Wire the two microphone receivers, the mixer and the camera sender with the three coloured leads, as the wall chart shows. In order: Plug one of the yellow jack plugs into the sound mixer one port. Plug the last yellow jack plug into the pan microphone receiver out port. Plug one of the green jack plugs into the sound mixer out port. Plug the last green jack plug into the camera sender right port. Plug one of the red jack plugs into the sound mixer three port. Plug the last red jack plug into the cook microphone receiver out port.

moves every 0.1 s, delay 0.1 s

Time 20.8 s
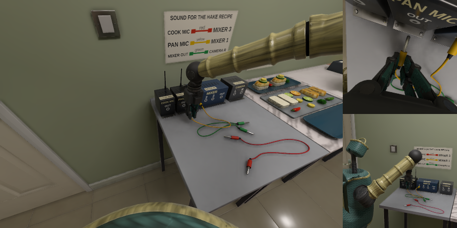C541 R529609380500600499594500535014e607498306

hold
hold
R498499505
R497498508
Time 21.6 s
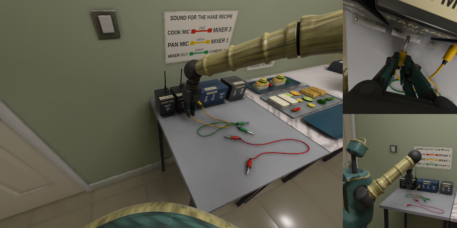C541 R528608385501600498594500534014e604499308

R497499508
R496500508
R496500509
R496500509
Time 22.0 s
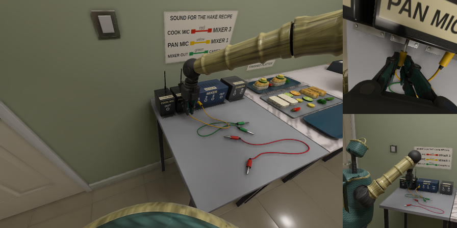C541 R526608389501600498594500534014e601501311

R496500509e498506506
R496500509
R495501511
R495501512
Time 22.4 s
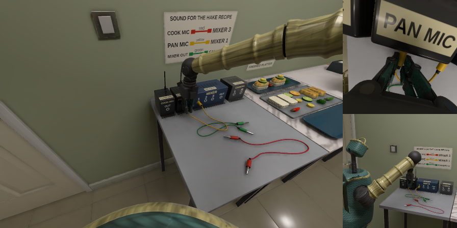C541 R525608392501600498594500534014e600503313

R494500514
R494500516
R494500515
R495500511
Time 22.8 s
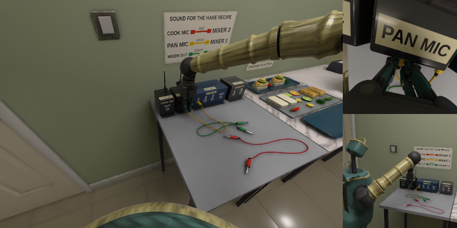C540 R524608395501600497594500534014e598504315

R497500505
R499500501
hold
R499500501
